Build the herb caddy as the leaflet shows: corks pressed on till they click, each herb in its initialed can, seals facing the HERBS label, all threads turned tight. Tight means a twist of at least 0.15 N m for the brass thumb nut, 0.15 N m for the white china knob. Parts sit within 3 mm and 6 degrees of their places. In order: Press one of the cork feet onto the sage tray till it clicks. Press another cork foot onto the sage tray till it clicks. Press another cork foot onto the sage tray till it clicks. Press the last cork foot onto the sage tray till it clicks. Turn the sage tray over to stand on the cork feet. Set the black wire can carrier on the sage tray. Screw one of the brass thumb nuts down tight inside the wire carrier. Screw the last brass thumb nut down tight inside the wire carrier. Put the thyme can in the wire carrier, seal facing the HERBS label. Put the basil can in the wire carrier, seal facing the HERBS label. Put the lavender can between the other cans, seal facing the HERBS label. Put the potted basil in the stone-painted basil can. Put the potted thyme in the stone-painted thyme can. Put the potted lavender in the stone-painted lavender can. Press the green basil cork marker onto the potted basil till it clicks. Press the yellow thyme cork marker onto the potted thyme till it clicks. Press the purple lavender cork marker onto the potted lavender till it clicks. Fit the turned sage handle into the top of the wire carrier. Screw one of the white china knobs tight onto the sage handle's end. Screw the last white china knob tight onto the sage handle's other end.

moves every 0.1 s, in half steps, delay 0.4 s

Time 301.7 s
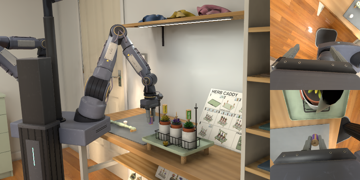C510 R515610644501600500425501434023e470491664 L353560704500600500592500462110e299497648

R537382450498470500500
R546390434498466500500
R560416418500462500500
R570446404500458500500
R573492397498460500500
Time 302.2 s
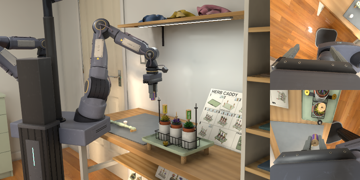C510 R520575637501600501439501421023e452484657 L353560704500600500592500462110e299497648

R573532399500462500500
R561566415500470500500
R545584438500478498500
R527580467499488496500e531526376
R512564488499494496500e523524426
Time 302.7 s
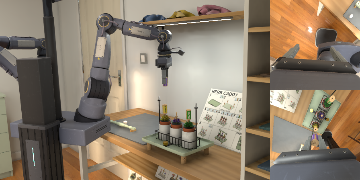C510 R536557615500600500470500405023e464479637 L353560703500600500592500462110e299497648

R504536501e511514470
R500512500
hold
hold
hold
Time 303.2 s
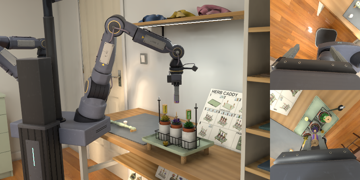C510 R546576601500600500487500401023e476483601 L353560703500600500592500462110e299497648

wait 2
R498510500
R496520501
R496526501
R496526501
R498522500
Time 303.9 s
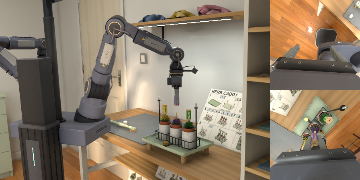C510 R546578601500600500487500401023e477484601 L353560703500600500592500462110e299497648

R500518500
R500518500
R498516500
hold
R498502500
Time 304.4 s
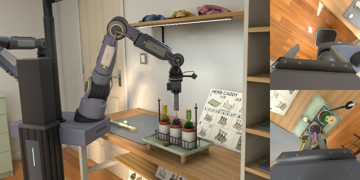C510 R546585601500600500487500401023e479486596 L353560703500600500592500462110e299497648

hold
hold
R500510500
R500520500
R500524500
R498524500
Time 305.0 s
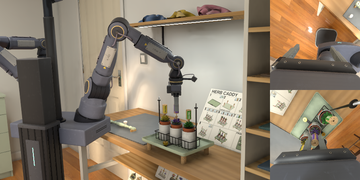C510 R546588601500600500487500401023e480488594 L353560703500600500592500462110e299497648

R498520500
R498522500
hold
R500520498
R500512498
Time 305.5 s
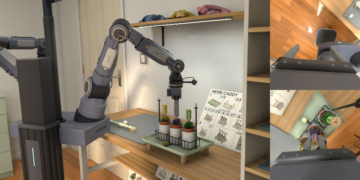C510 R546592601500600500487500401023e482490591 L353560703500600500592500462110e299497648

R498502500
R498494500
R498486500
R500486500
R500492500
hold
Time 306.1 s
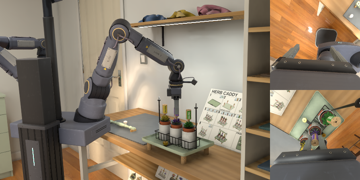C510 R546592601500600500487500401023e482490591 L353560703500600500592500462110e299497648

hold
hold
hold
hold
R498508500
